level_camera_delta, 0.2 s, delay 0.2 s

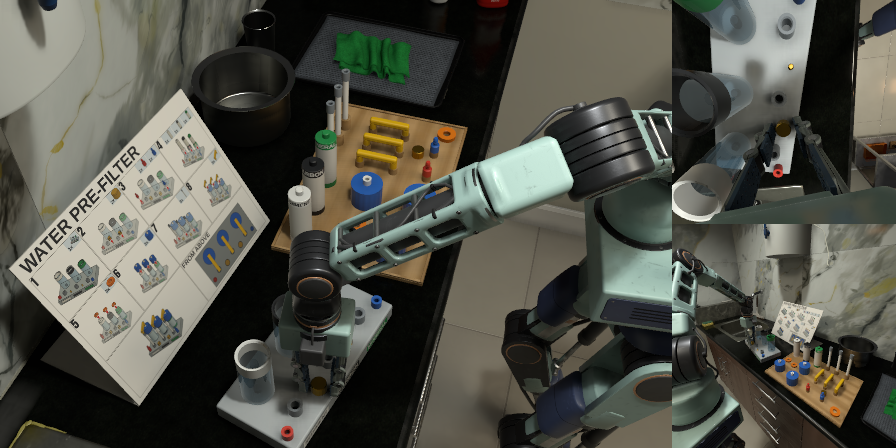R -22 1021 579, 0 100 1, 99 0 -15, 34. Base. Camera 1082, 0 75 66, 100 0 0

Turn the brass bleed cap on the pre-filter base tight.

R500500500499401500500
